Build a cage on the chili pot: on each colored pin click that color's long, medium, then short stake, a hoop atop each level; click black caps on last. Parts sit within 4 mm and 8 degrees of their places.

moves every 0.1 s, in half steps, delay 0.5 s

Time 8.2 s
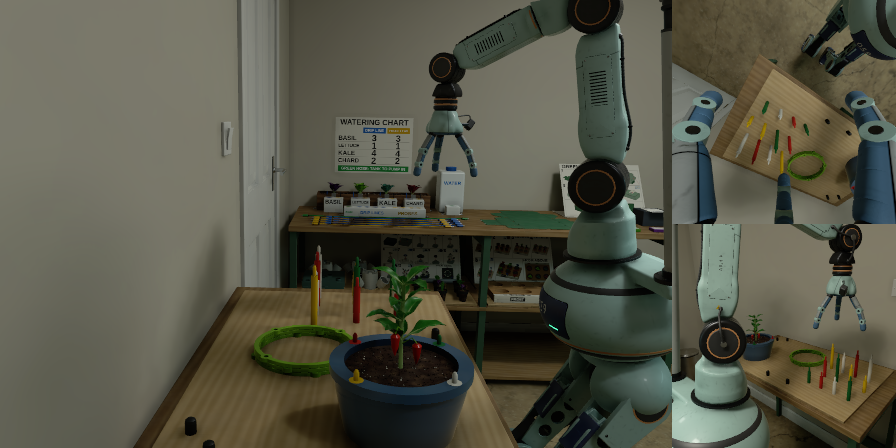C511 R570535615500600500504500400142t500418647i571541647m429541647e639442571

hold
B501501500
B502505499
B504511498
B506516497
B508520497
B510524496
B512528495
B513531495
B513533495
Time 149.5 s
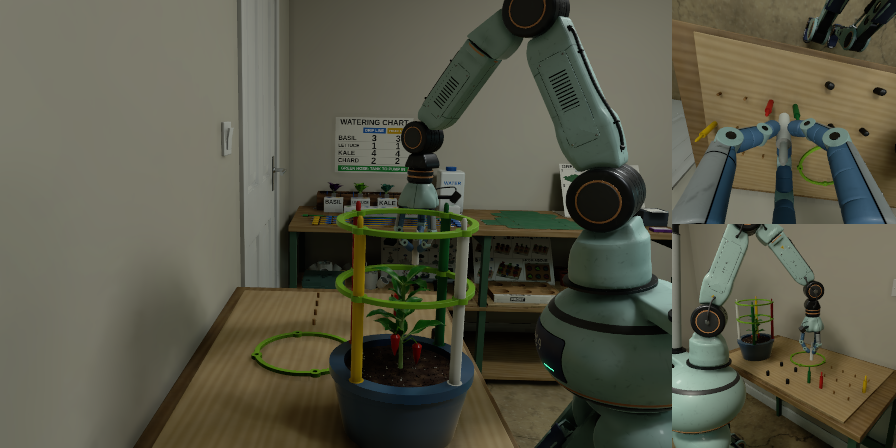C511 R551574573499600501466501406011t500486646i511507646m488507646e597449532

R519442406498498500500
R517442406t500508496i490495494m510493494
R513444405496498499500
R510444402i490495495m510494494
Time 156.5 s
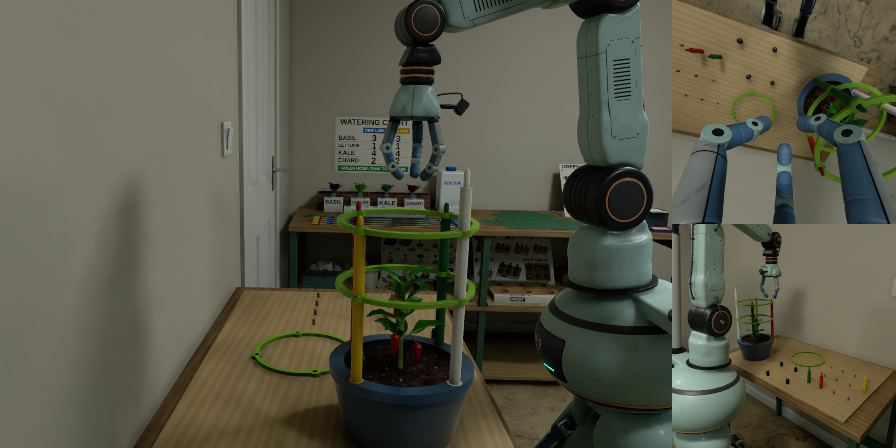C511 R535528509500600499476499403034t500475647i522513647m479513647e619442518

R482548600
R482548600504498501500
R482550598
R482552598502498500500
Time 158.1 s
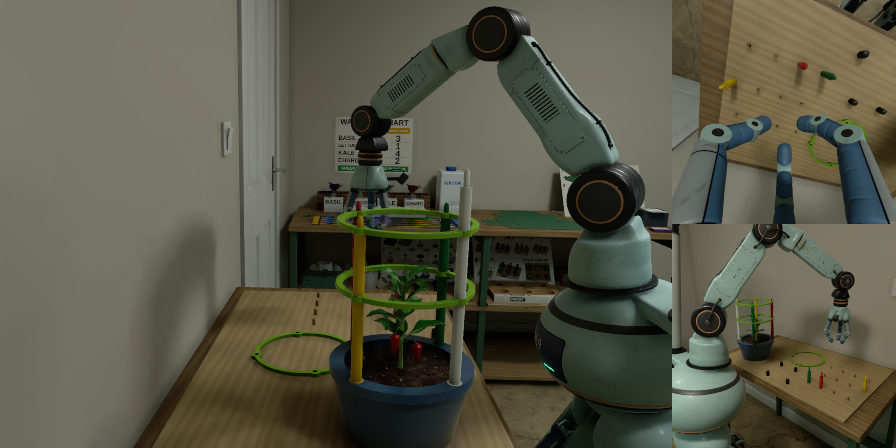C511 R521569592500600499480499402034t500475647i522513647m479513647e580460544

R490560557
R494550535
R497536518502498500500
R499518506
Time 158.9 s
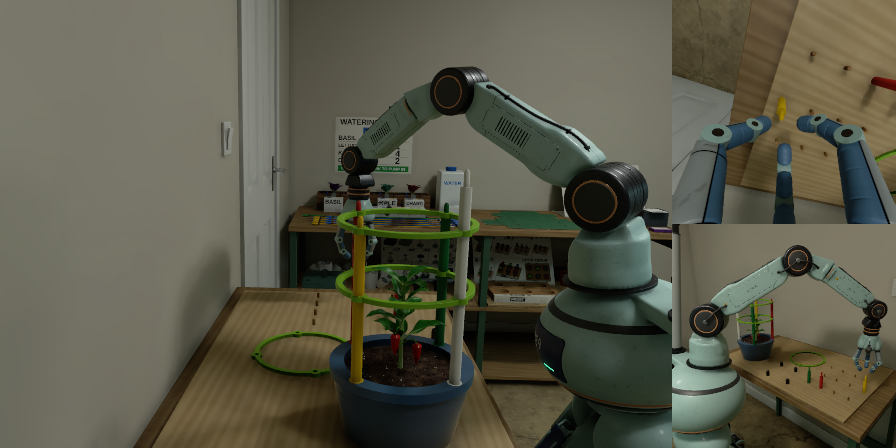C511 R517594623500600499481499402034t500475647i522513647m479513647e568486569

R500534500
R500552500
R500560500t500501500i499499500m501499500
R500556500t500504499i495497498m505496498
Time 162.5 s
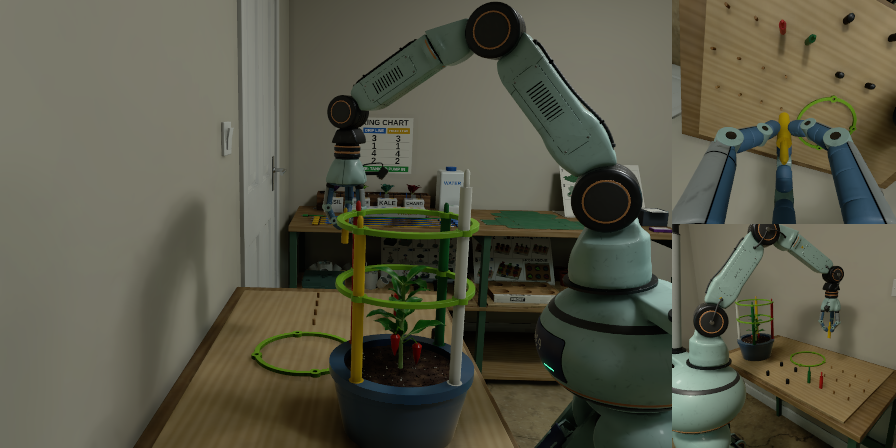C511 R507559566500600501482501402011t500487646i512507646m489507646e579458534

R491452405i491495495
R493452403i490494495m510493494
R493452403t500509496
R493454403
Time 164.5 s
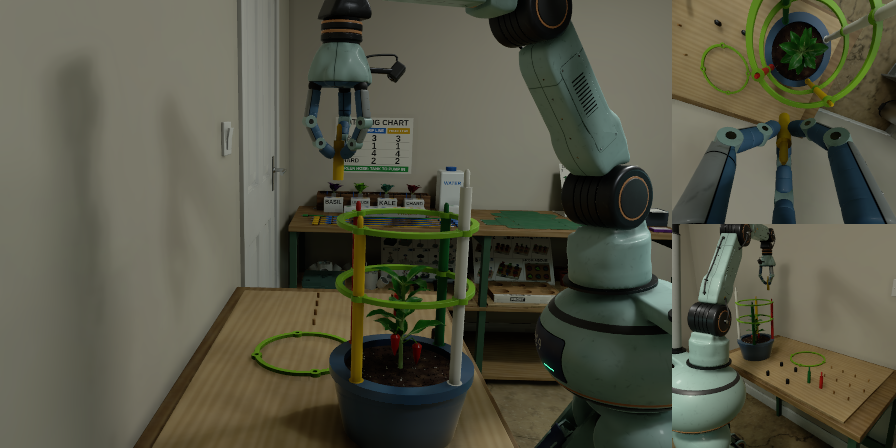C511 R503513458500600501482501402011t500487646i512507645m489506646e581457499

R501516496
R500506500498500500500
hold
hold
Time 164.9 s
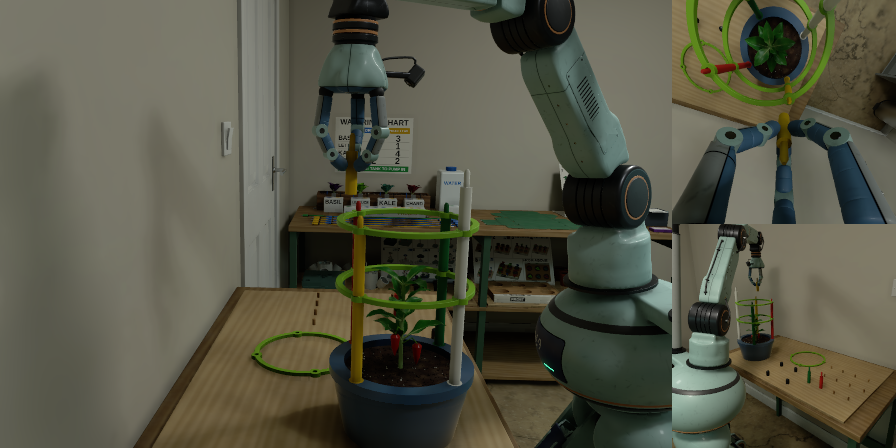C511 R508518441500600501482501402011t500487646i512507645m489506646e579461490

R509502504t500511495i488492493m513491492
R519506507502500502500
R515510505
R506512501t500514493i485491491m515490490
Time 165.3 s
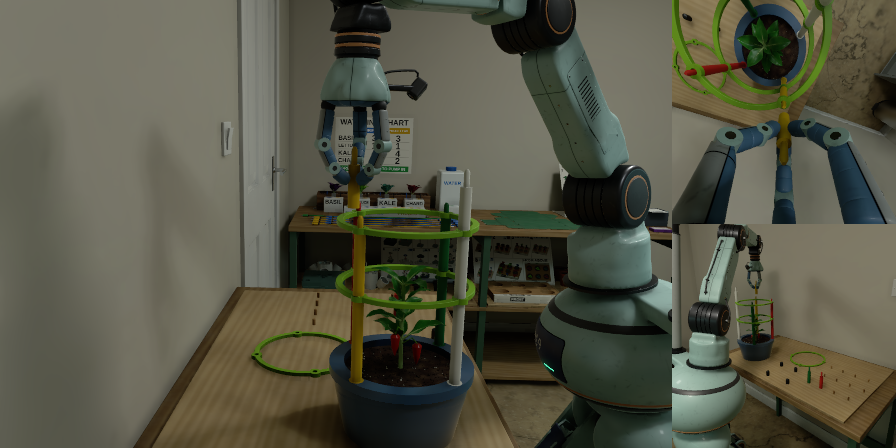C511 R508521440500600500482500402010t500487646i512507645m489506646e579461490

R498516500t500519489i478487485m522486484
R498520500t500520488i477487484m523486483
R500522500
R500524500i478486484
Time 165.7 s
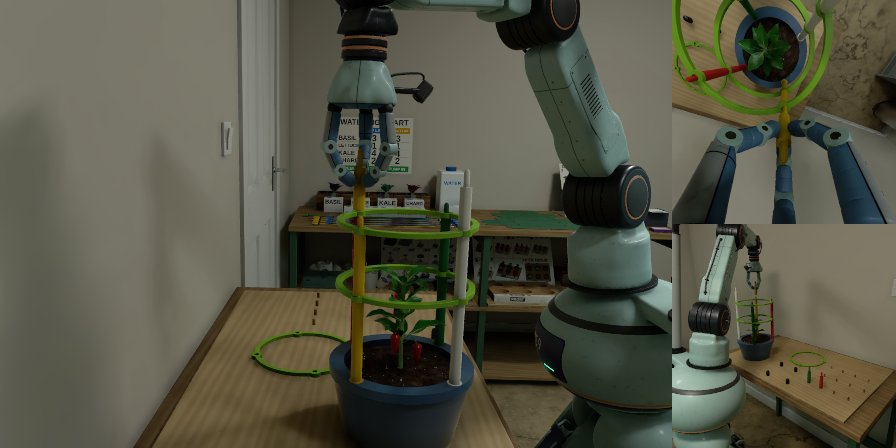C511 R511522441499600500482500402011t500486646i512506645m489506646e582459491

R500528500
R500528500t500517491i481488487m520487486
R500528500t500518490i479487486m522486485
R498522500t500519489i477487484m524486483
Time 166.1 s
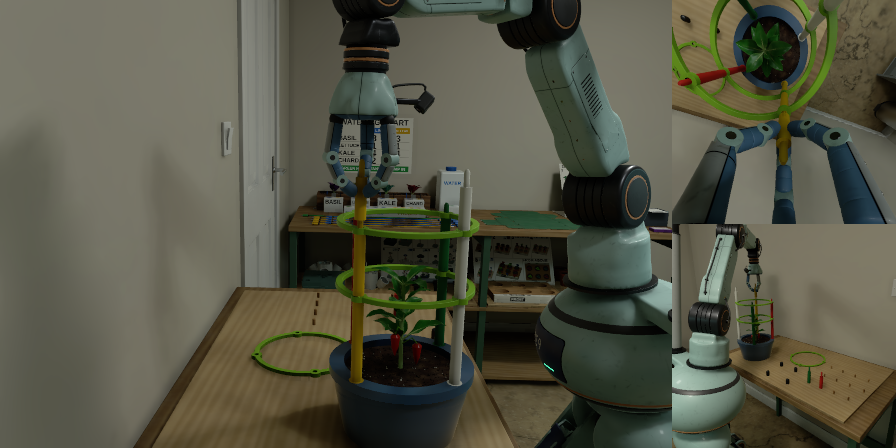C511 R511526441499600501482500402010t500487646i511507645m489506646e582459492

R498510500
R498498500
R500496498
R500496500
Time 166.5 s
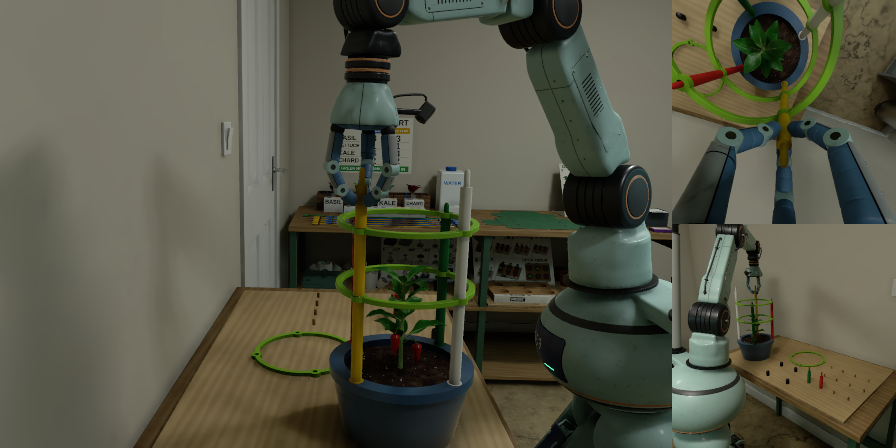C511 R511528441498600500482500402009t500488645i511507645m489506645e582458492

Rt500514493i483490490m518489489
Rt500515492i481489488m519488487
Rt500512494i485491491m516490490
R500500500t500505498i494497497m506497497
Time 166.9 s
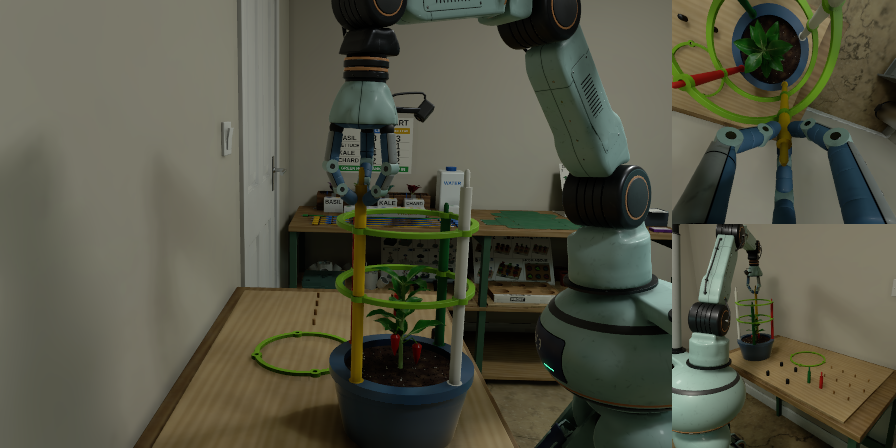C511 R511528441499600501482500402009t500487645i511507645m489507645e582459492

Rt500499500i501501500m499501500
Rt500497500i502502500m497502500
Rt500495500i504502500m496502500
Rt500490500i509505500m491505500
hold
Ri506503501
Ri502501501
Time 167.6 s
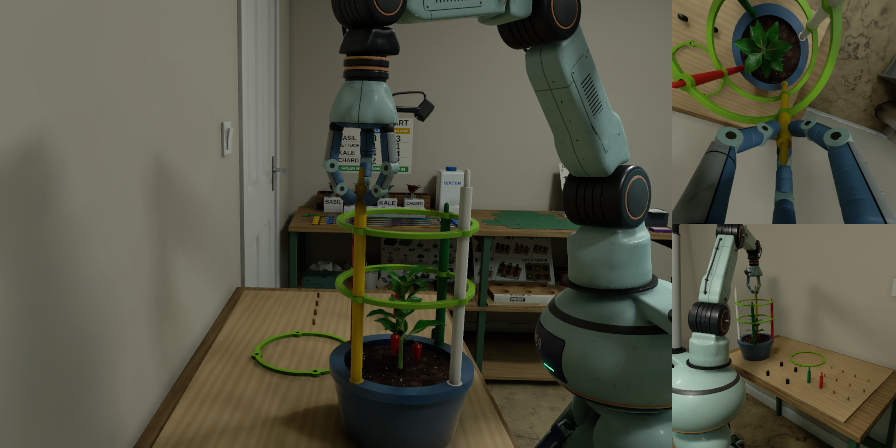C511 R511528441499600500482500402013t500486646i513508646m488508646e582459492

R500494500
R500476500
R502452502
R504426509
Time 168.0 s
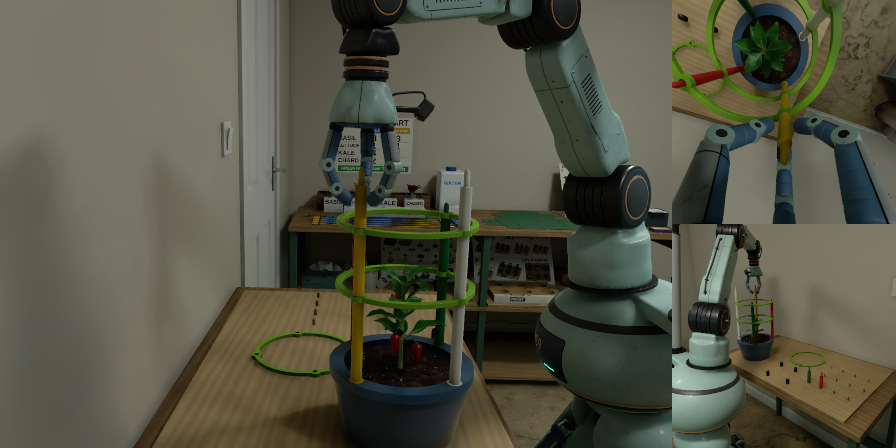C511 R511528441499600500482500402029t500477646i519512646m481511646e582459492

R509422528
R515444564500502500500
R522476593
R526502606500504500500
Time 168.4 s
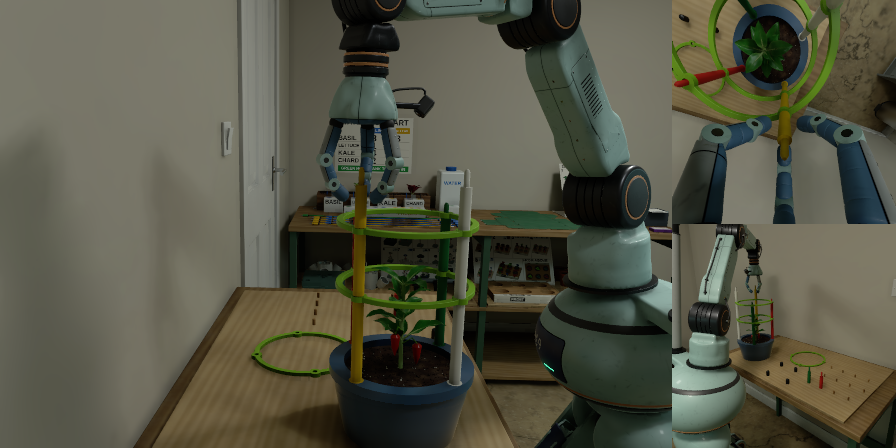C511 R511525441499600500482500402034t500475646i521513647m478513646e582458492

R524518606500506500500
R523530600502506498500
R523538598502508498500
R523542598502508500500
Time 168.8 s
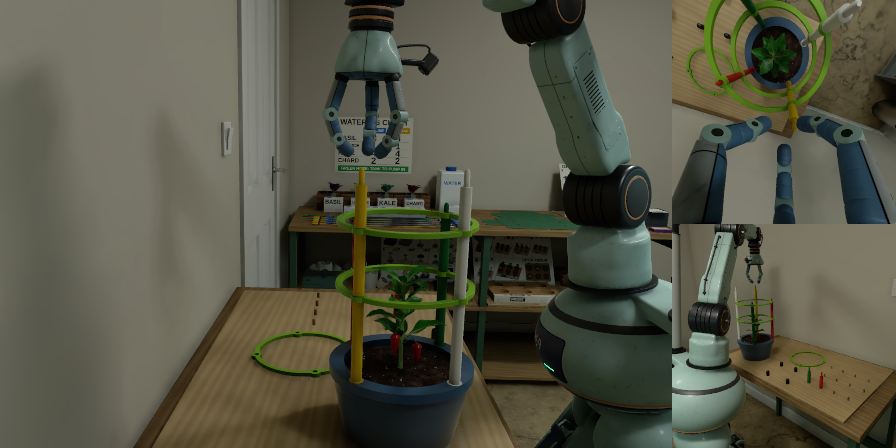C511 R512511448498600500481500402034t500475646i521513647m478513646e586455496

R523546598502508500500
R523550596500508498500
R520552593500508498500
R520556591502508500500
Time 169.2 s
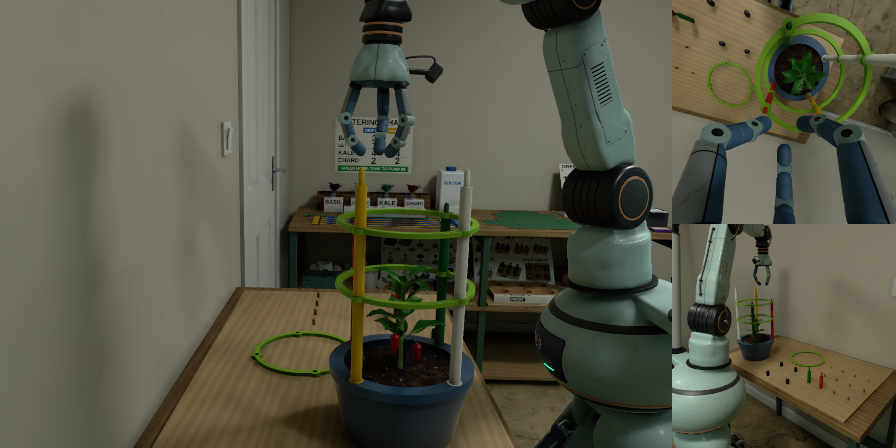C511 R519515474499600500477500403034t500475646i521513647m478513646e600447510

R521558589502508500500
R521560589502508500500
R519564589502508500500
R519566587502508500500
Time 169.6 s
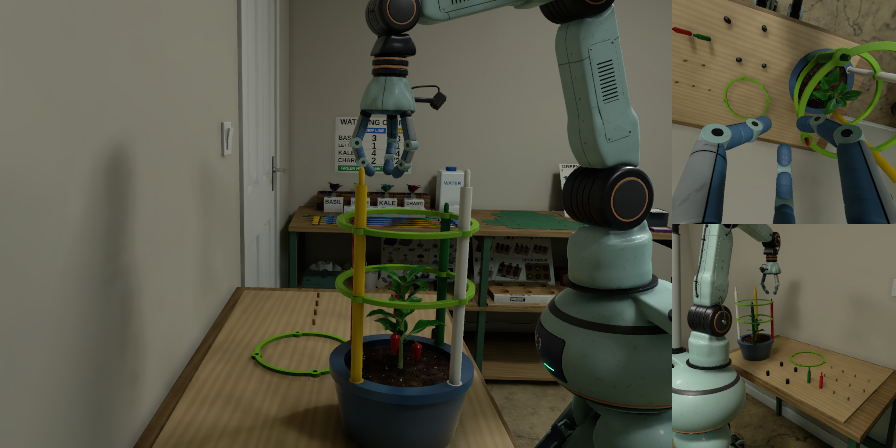C511 R524526496499600499471499404034t500475646i521513647m478513646e607444516

R519568585502508500500
R518570582502508500500
R518572580502508498500
R516574580502508498500
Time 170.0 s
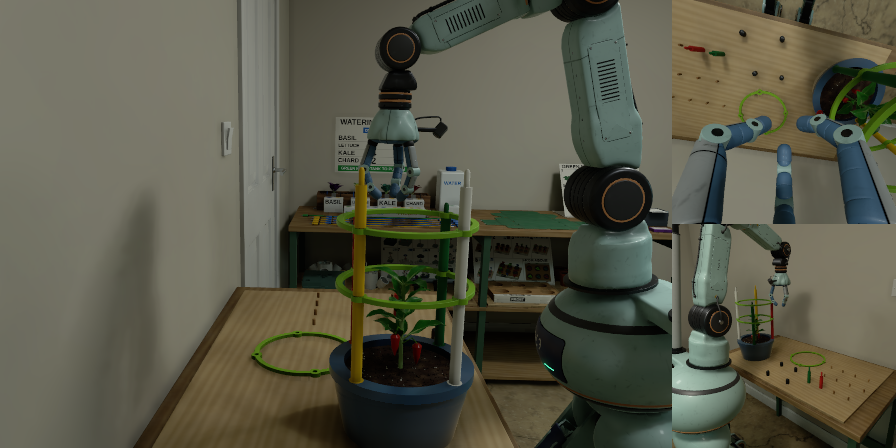C511 R528538513499600499466499406034t500475646i521513647m478513646e610444517

R516578578502508500500
R517580576502508500500
R515580574502506500500
R515584572502506500500
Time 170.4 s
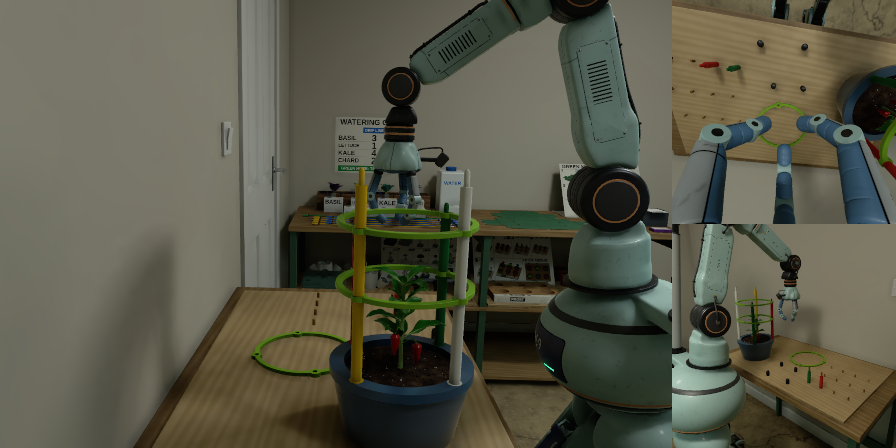C511 R533555534499600499459499409034t500475646i521513647m478513646e604445520

R513584565502508500500
R511578553502506500500
R507566540502504500500
R504548523
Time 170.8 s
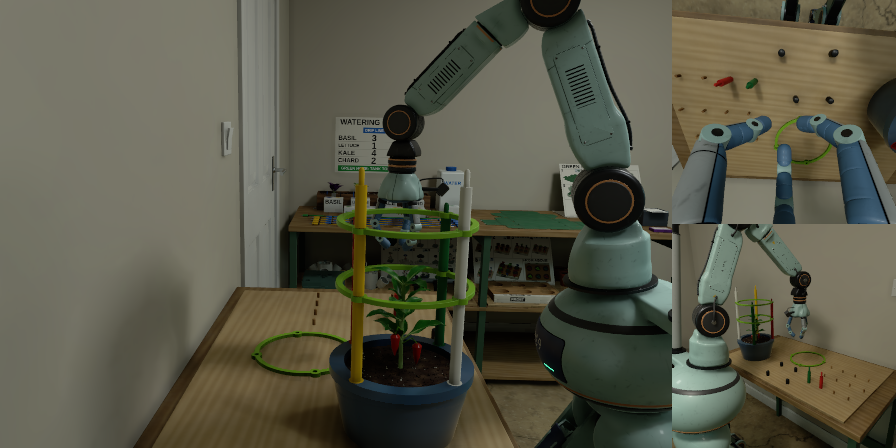C511 R537569549500600499455499411034t500475646i521513647m478513646e596448525

R502532511
R501514504
hold
hold
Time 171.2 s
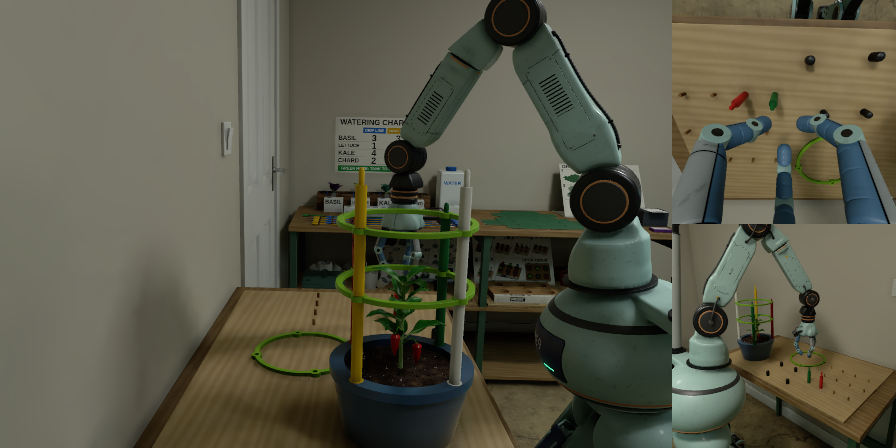C511 R540587563500600499450499413034t500475646i521513647m478513646e584455535

hold
R498518500
R498536500
R498552500
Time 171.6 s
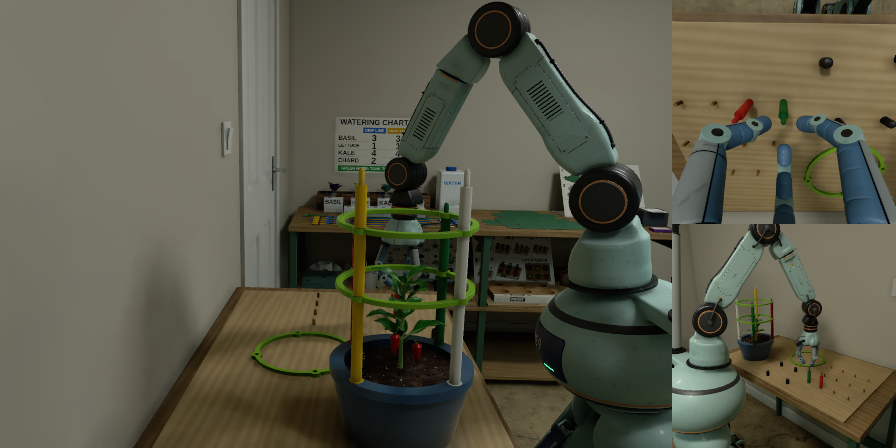C511 R541595567500600500450500414034t500475646i521513647m478513646e580459539

R500560500t500499500m499500500
R500554500t500504499i494496498m505497498
R500538500t500504500i496497500m503498500
R500520500t500511501i491495501m509495501
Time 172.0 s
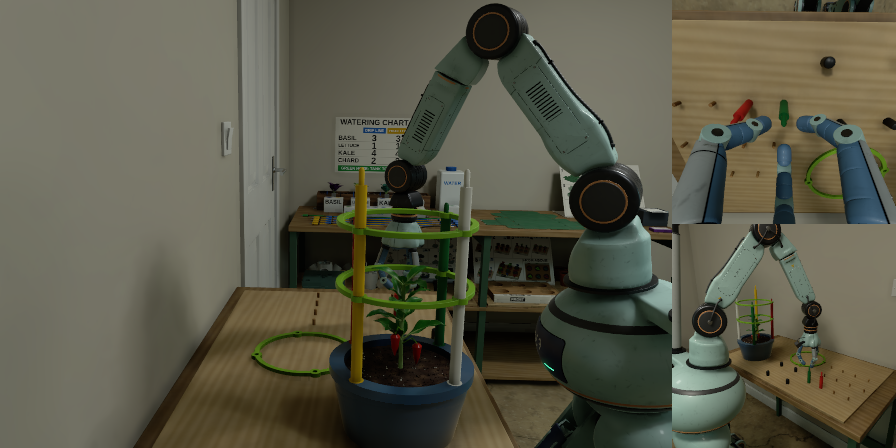C511 R541598566500600500450500414034t500475646i521513647m478513646e579460540

R502508498i497498501m507496501
Rt500504500i496498500m503498500
R500500500t500502499i497498499m502499499
Rt500506497i491495496m507496496
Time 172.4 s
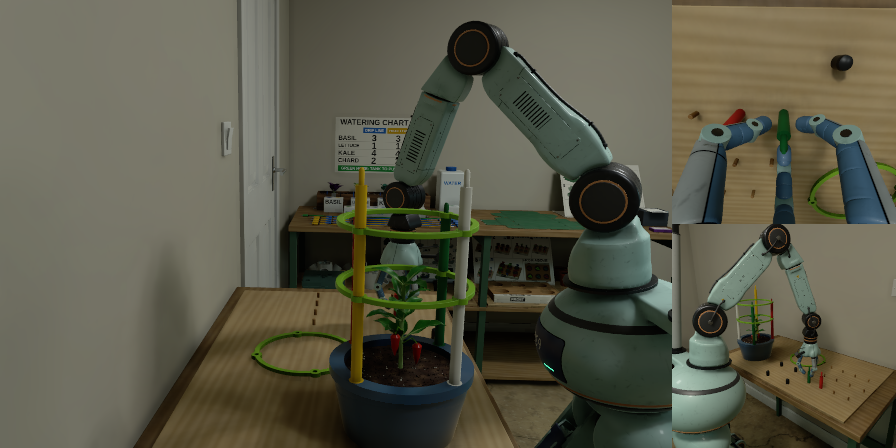C511 R541610567500600500450500414027t500478646i518510646m481511645e570468545

Rt500511496i486492493m512493494
Rt500515492i481489488m518490489
Rt500514493m517490490
Rt500512493i484491490m515491491
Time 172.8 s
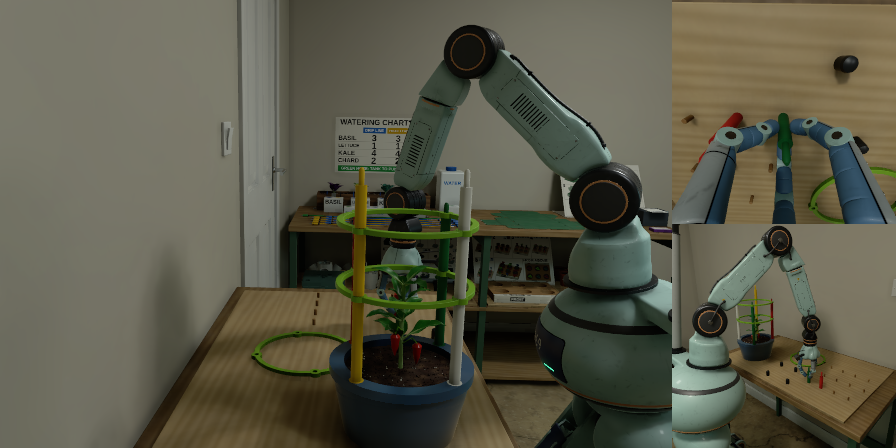C511 R541611566500600500450500414016t500485647i514508647m486508646e569469545

Rt500510495i486491492m513492493
R500498500t500506497i491494495m508495496
R500482500
R500460498i492495495m508496496
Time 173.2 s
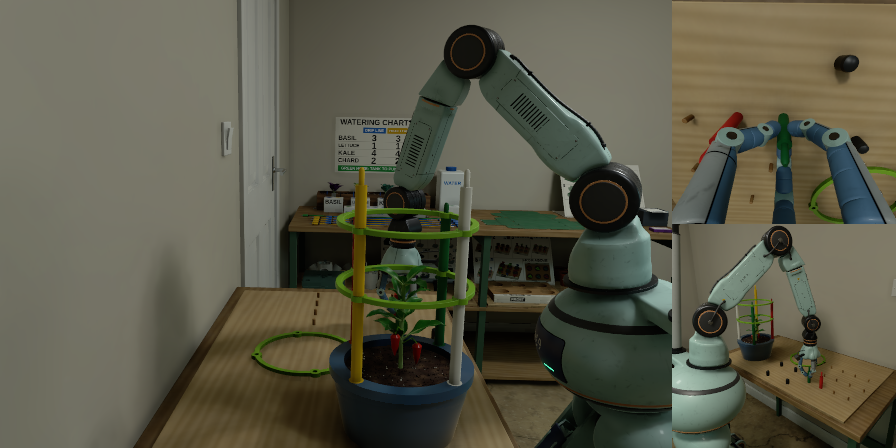C511 R541611566500600500450500414010t500488646i511507646m488507645e569469545

R501432486t500506497
R501412472
R503404460500496500500t500507497i491494495m509495496
R503402450500494500500t500509496i488493494m511494495
R502404443498492498500t500510495i487492492m512493493
R503406440498490498500i486492492m513493493
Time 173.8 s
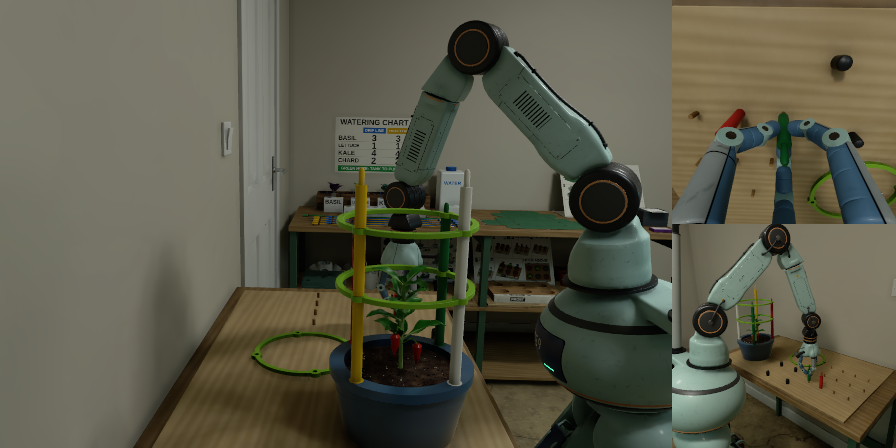C511 R541605566500600500450500414011t500487646i511507646m488507646e575463541

R503408438498488500500i487493493m512493493
R503412436498488500500t500509496i488493494m511494494
R502414431498488498500m510494494
R501414429498488498500i489493494
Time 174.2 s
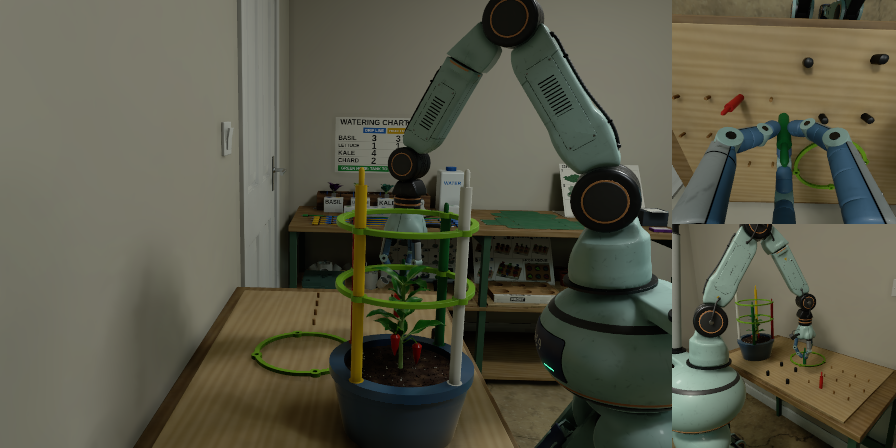C511 R541583556499600501452500412011t500487646i512507646m488507646e591451529

R501416425498488500500t500508496i489494494m509495495
R504418423498488500500i490494495
R504420421498486500500t500507497i491495495m508496496
R502422419498486500500
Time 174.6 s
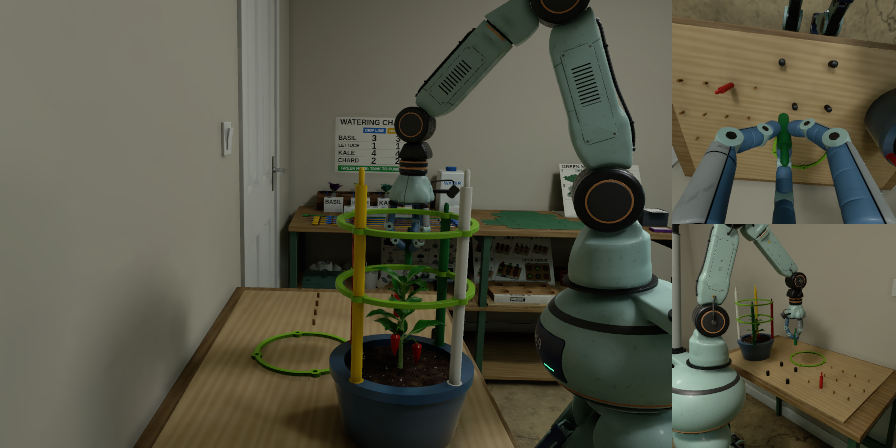C511 R542566545499600501459500409011t500487646i511507646m488507646e604445522

R503426417498488498500
R503430415498488498500t500506497i492495495m507496496
R502434411498488500500i492495496m507496497
R503438407496488499500
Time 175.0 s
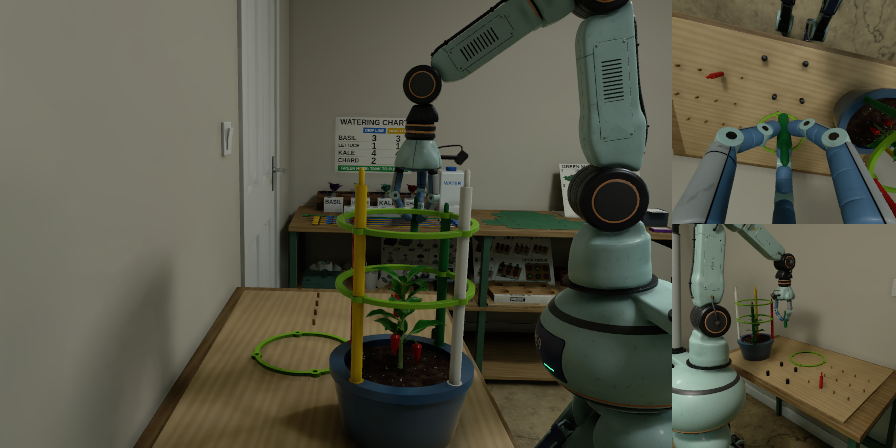C511 R543545527499600501468501405011t500487646i511507646m488507646e621442517

R503444403496486497500
R504454399498488498500
R504472401498490500500
R503490407498492500500
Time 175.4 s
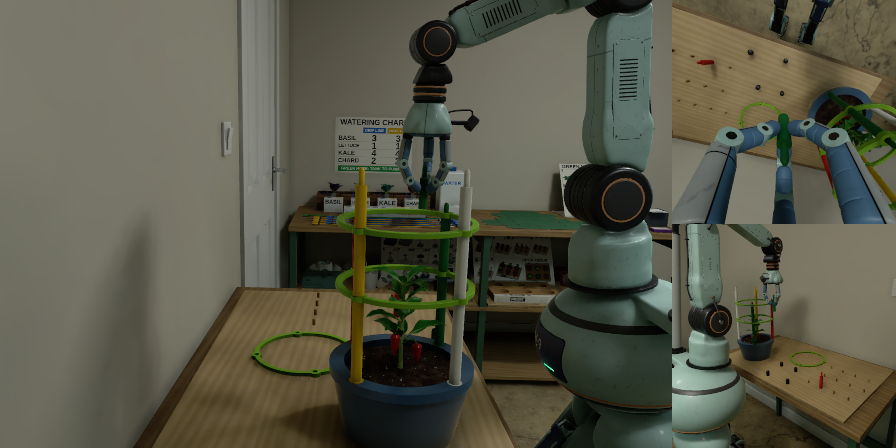C511 R543531511499600501477501403011t500487646i511507646m488507646e626442518

R500514435498494500500
R499530461i493496496
R499522482496498499500m507496497
Rt500505498
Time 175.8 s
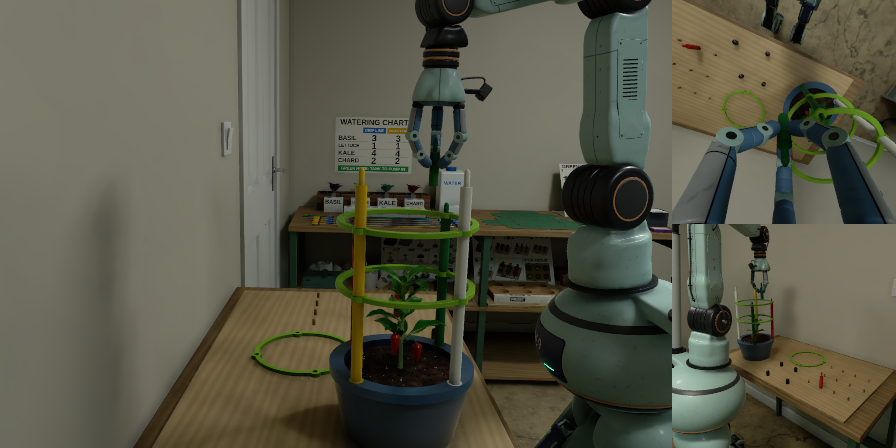C511 R544518490500600501485501401011t500487646i512507646m487507646e624442521

R500502500
hold
R502500500t500504498i495496497m505497497
R511504506498500500500t500503498i496497498m504498498
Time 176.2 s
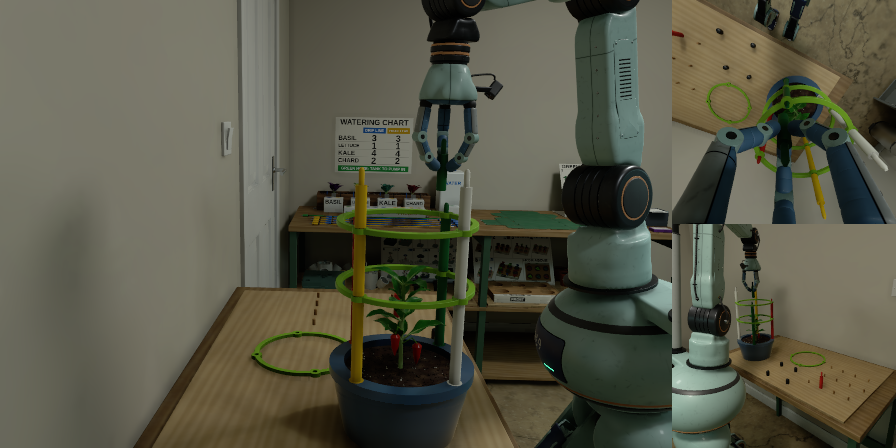C511 R544520475499600501490501401011t500487646i512507646m487507646e618442519

R520508512496500501500
R515510509t500504498
R506512503t500506497i493496496m507497496
R498516498500500500500t500511495i487493492m512493493
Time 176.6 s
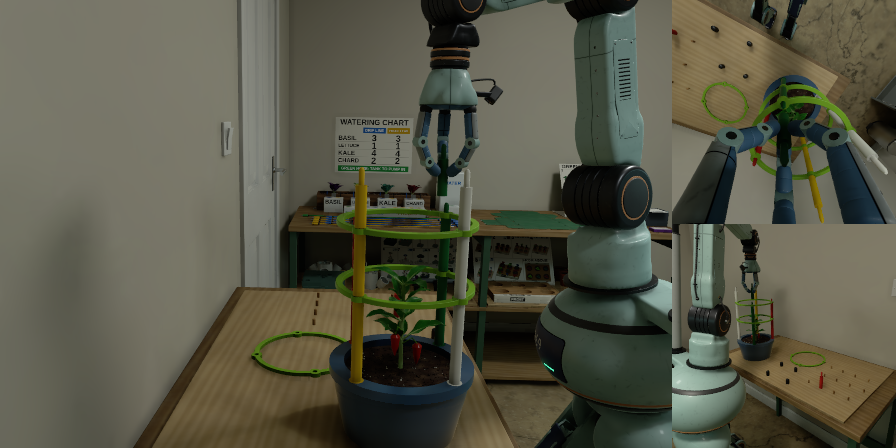C511 R544521475499600500490500400012t500486646i512507646m487507646e618442519

R498518498t500515492i482490488m517490489
R500522500i482490489
R500524502t500514493
R500526500
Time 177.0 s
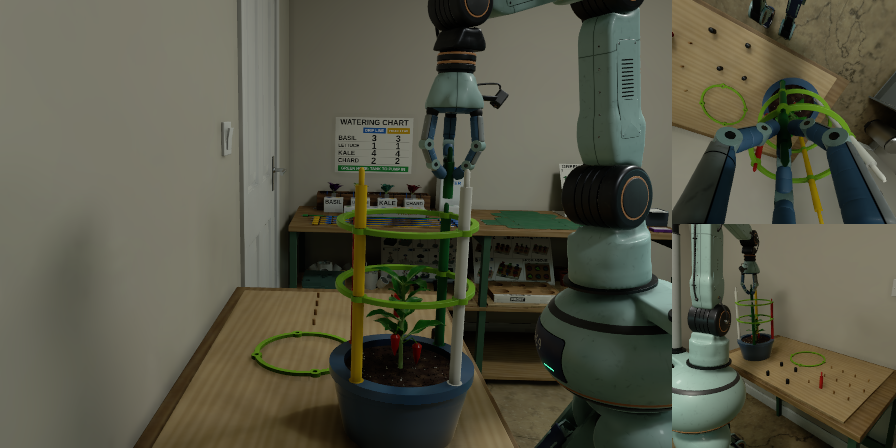C511 R547523477499600498490497401012t500486646i512506646m487507646e622442521

R500528500
R500526500t500515492i480488487m519489488
R500522500t500517491i478487485m521487486
R500508498t500519489i476486483m523486484
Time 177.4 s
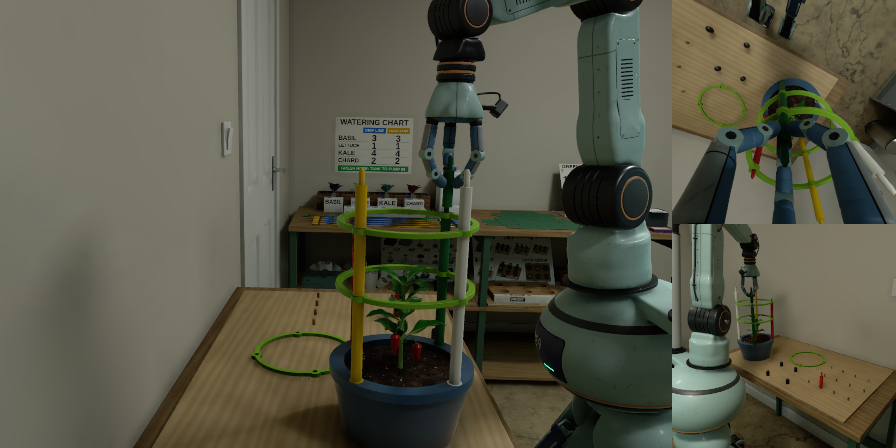C511 R547527476499600498490498401010t500487646i511506646m488507645e621442520

R500494500
R500494500
Rt500517491i479487485m521488486
Rt500518490i477486484m523487485
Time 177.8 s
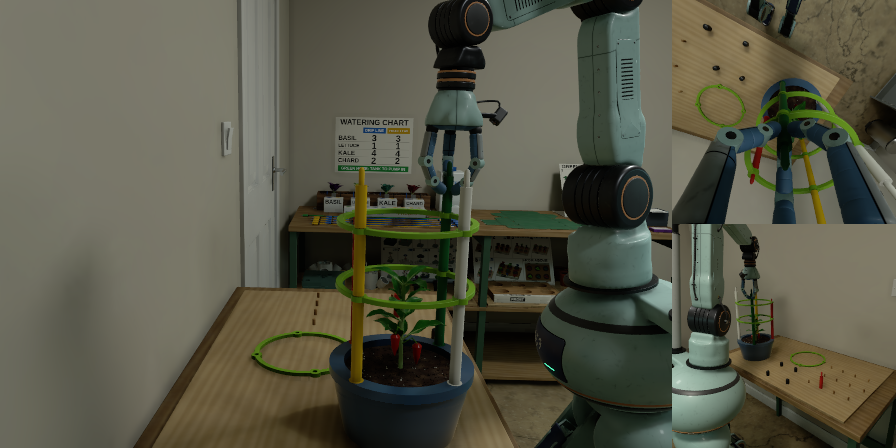C511 R547529476498600497490497401009t500488645i511507645m488507644e620442520

Rt500519489i476485482m524486483
Rt500514492i481489487m518489488
Rt500505498i493496497m506496497
R500498500t500499500i501501500m499501500
